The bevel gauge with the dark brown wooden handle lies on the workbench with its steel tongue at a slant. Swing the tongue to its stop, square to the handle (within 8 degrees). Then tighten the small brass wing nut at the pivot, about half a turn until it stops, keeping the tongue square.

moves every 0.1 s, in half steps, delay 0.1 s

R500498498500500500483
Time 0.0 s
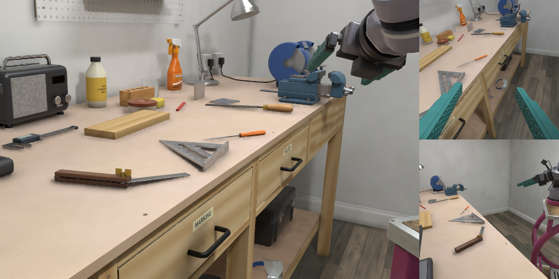C515 R551520439494539592598521498080e607413387

R488506503498494498500
R469520510494488494467
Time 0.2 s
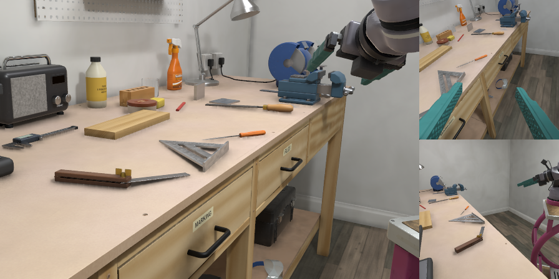C515 R550520439492540591598520500071e606413387

R449532516489480491500
R430540519485474489483
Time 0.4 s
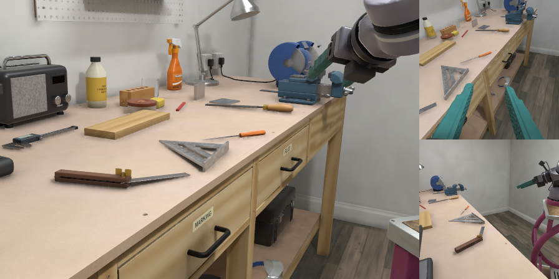C515 R545524441488544589598516506047e604414387

R424546522485470487500
R422548522483468485483
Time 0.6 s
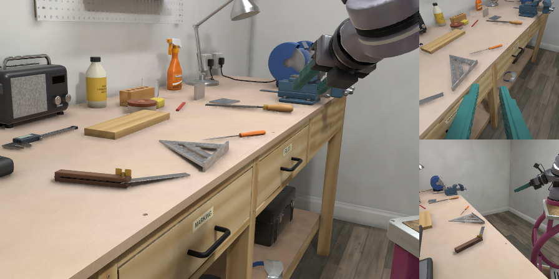C515 R534531444479551583598510518017e599415388

R422548522483468487500
R422546522483468487487
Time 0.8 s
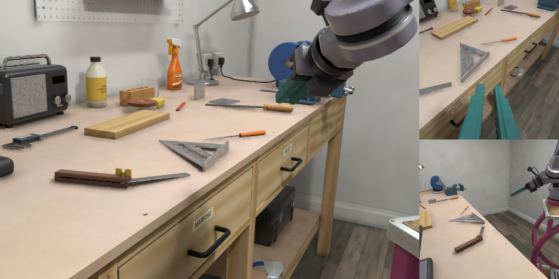C515 R527535446474556579596508526013e595417391

R424548522483468487500
R424546520483468487500
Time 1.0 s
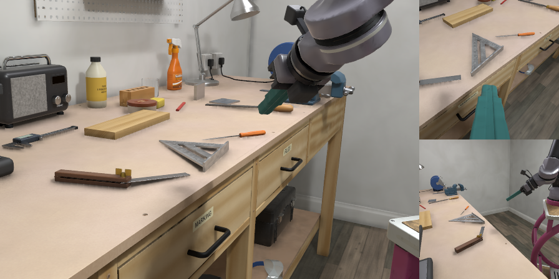C515 R519540449469562572593504537000e590419393

R424546520483468487500
R424546520483468487500
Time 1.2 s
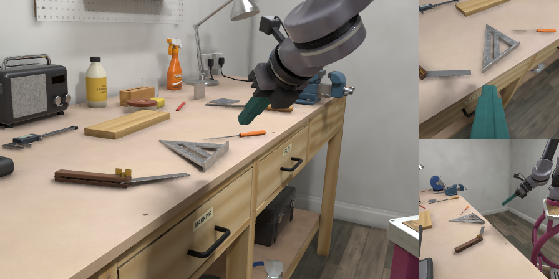C515 R510546451464568564588502547000e585421397

R430544519485470487500
R439538517487472489500e460526527
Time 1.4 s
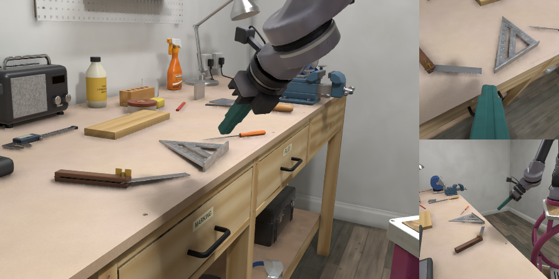C515 R502551453462574556582500557000e580424400

R449530512488478493500
R461520509490484495500
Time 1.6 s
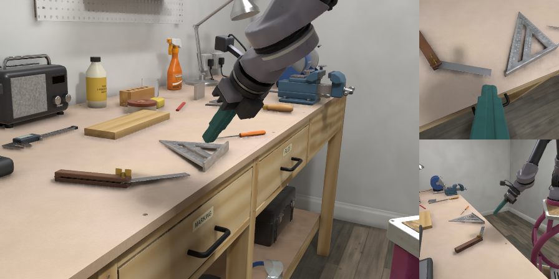C515 R497555455460577549577500564000e576427403

R477510506494490496500
R492502501
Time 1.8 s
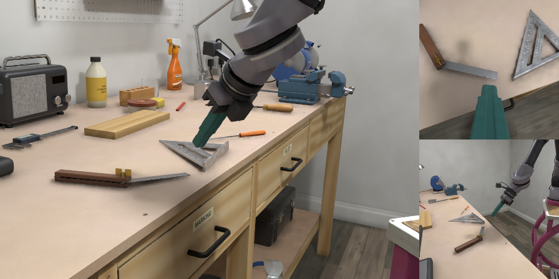C515 R494556456459579546574500567000e574429404

hold
hold
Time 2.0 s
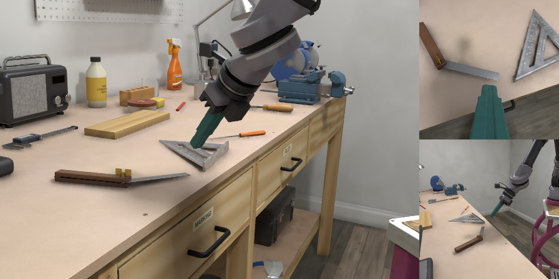C515 R493556456459579545574500567000e574429404

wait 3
R502496496
hold
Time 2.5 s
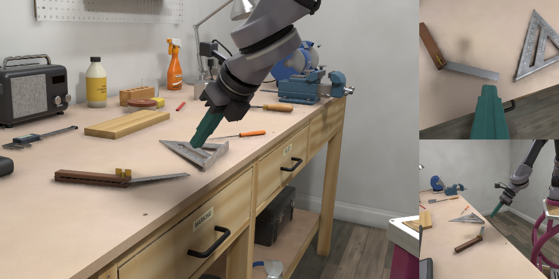C515 R493556456459579545574500567000e574429404

hold
R498502500
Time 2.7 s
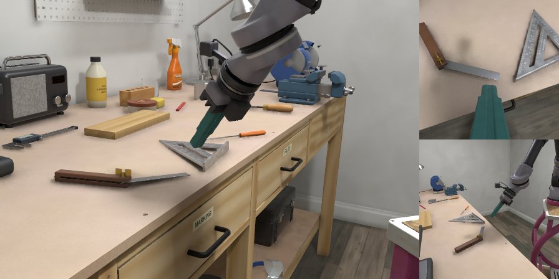C515 R494556456459579545574500567000e574429404

R480516500
R460534499
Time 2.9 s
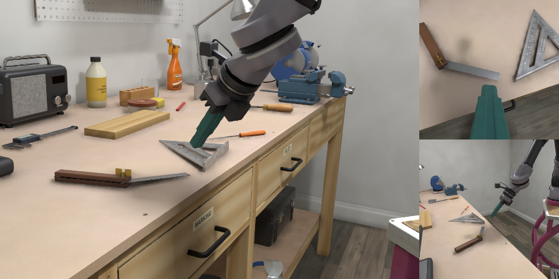C515 R493557456459579545574500567000e572430404

R452554498
R456562501
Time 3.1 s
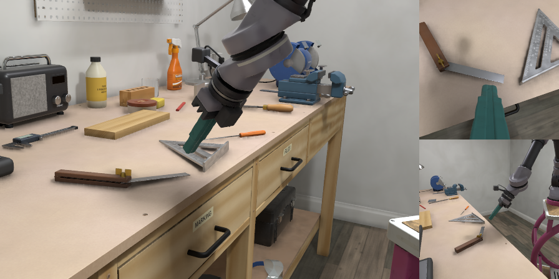C515 R486564456459579545574500567000e566435405

R472554502
R486538503
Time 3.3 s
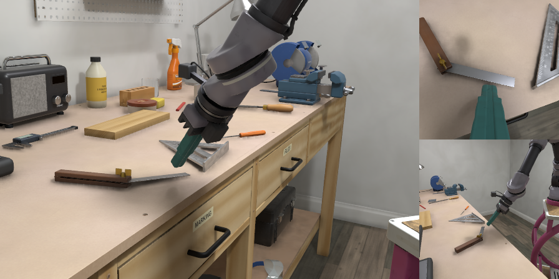C515 R483569456460579545574500567000e560441406

R491522507
R493510512
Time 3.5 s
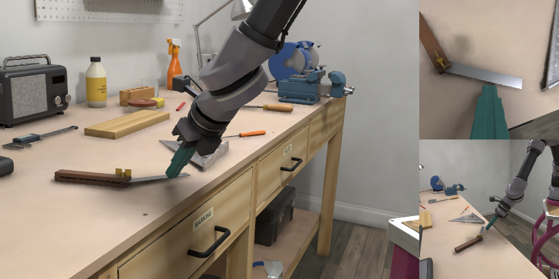C515 R482573457460579545574500567000e558443407

R491502513
R489500517
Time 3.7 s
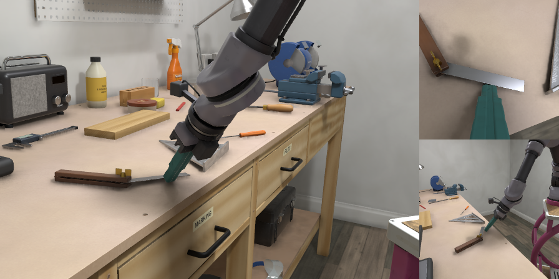C515 R481574458459579545574500567000e558444408

R486498523
R484498527
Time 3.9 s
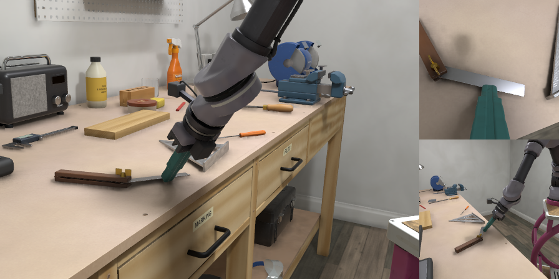C515 R479574460459579545574500567000e557445409

R478496526
R474498528
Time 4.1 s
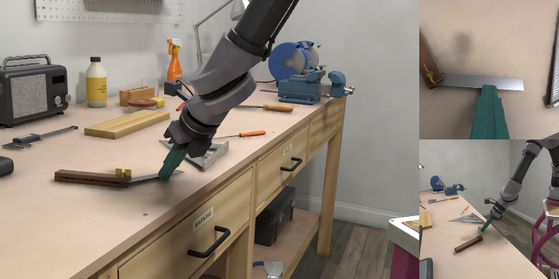C515 R477574463459579545574500567000e556446410

R472498522
R471498518
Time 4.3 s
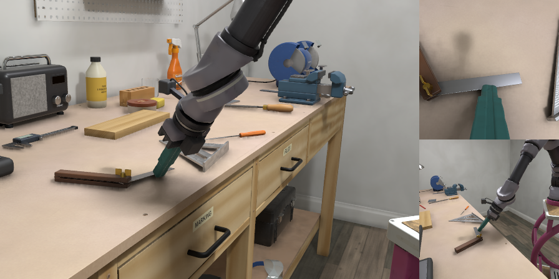C515 R474574466459579545574500567000e554448412

R473498514
R479498510
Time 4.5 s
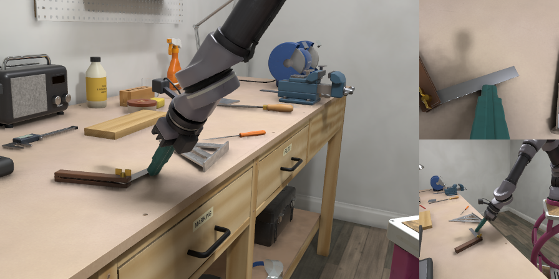C515 R470574468459579545574500567000e554450414

R488498503
hold
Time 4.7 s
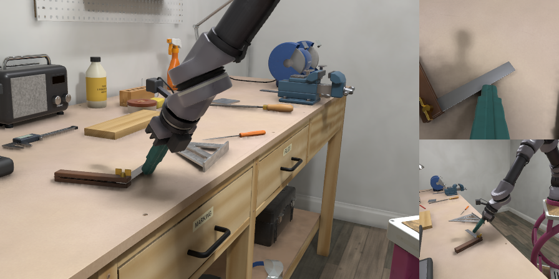C515 R468574469459579545574500567000e553451415

hold
hold
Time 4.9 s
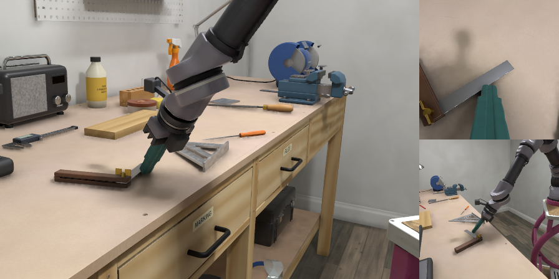C515 R468574469459579545574500567000e553451415

hold
R500484498492514503500
R500472496481534507500
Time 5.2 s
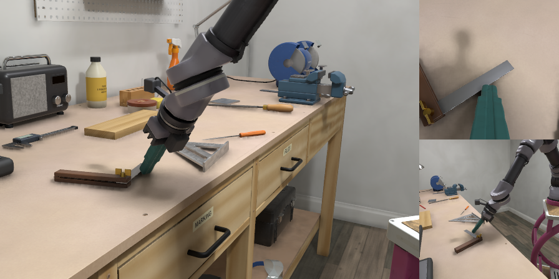C515 R468573469460580545577502564000e554450417

R502464494475550508500
R499464486471558508500
